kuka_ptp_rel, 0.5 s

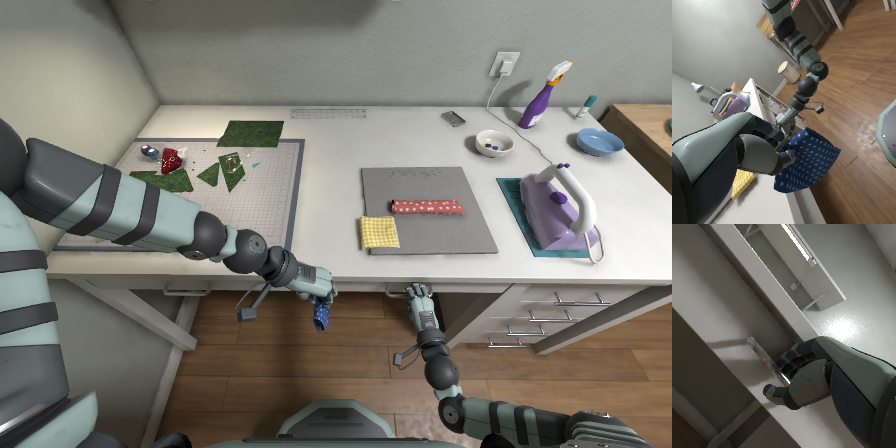R joints 12 43 95 94 -70 10 -140, 440 -199 32, 74 5 -67, 66 7 74, 27, tips 13 21 104, 18 60 105, 3 61 105, -11 61 102. L joints 129 21 25 128 -10 -6 -88, 351 34 212, -1 -8 -100, 1 100 -8, 0, tips 14 -36 103, 18 -48 105, 4 -46 105, -11 -42 102. Torso joints 748. Base. Head 0 52. Camera 129 -1 755, 61 0 -79, 0 -100 0

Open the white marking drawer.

R: PTP_REL {A1 0.02, A2 -0.16, A3 0.01, A4 -0.19, A5 0.03, A6 -0.01, A7 0.03}
R: GRIP(19.0)
R: SET_thumb({thumb_x -0.1, thumb_y 6.4, thumb_z 0.4})
R: SET_index({index_x -1.0, index_y -5.6, index_z -0.2})
R: SET_middle({middle_x 0.0, middle_y -4.6, middle_z 0.0})
R: SET_ring({ring_x 0.1, ring_y -6.6, ring_z 0.0})
L: GRIP(0.3)
